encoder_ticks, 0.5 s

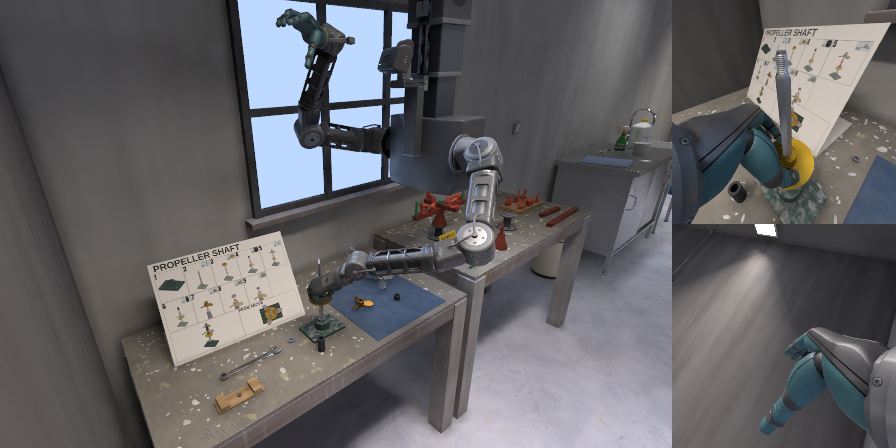R joints 97 11 -34 92 35 -76 37, 566 4 936, 70 42 -57, 56 18 81, 96, tips 15 -12 123, 21 106 124, 4 106 125, -13 107 122. L joints 47 31 -77 85 62 -30 33, 525 -15 146, -21 -45 -87, -90 44 -1, 29, tips 16 -17 124, 15 -78 125, 6 -43 67, -10 -41 59. Torso joints 488. Base. Camera 1126 895 851, -55 -74 -37, -79 61 -3
3152,2179,1666,3092,2443,1185,2471,96,15,-12,123,21,106,124,4,106,125,-13,107,122,2585,2401,1168,3017,2752,1703,2424,29,16,-17,124,15,-78,125,6,-43,67,-10,-41,59,488,0,0,2048

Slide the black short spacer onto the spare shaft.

3152,2179,1666,3093,2444,1185,2471,96,15,-12,123,21,106,124,4,106,125,-13,107,122,2624,2464,1170,3026,2882,1695,2324,33,15,-14,124,15,-79,125,6,-43,73,-10,-40,66,488,0,0,2048
